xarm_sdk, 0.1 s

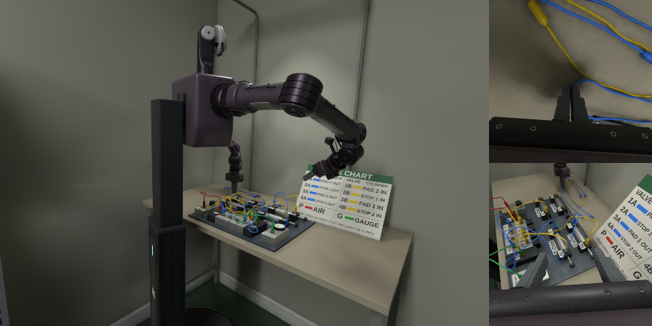R 399 -315 1130, 10 82 -56, 99 -6 9, 70. L 425 353 886, 4 1 -100, 50 -87 1, 3. Base. Camera -381 -991 1339, 54 83 -16, 84 -54 4
right.set_servo_cartesian([398.6, -315.0, 1129.6, 170.5, -55.3, 94.4])
right.set_gripper_position(538)
left.set_servo_cartesian([425.3, 352.9, 886.0, 179.6, -2.2, 30.1])
left.set_gripper_position(20)
base.move(0.0, 0.0, 0.0)

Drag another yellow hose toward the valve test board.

right.set_servo_cartesian([398.6, -315.2, 1129.9, 170.4, -55.3, 94.4])
left.set_servo_cartesian([420.8, 360.9, 870.9, 179.9, -1.7, 30.0])
left.set_gripper_position(0)
base.move(-0.1, 0.1, 0.0)
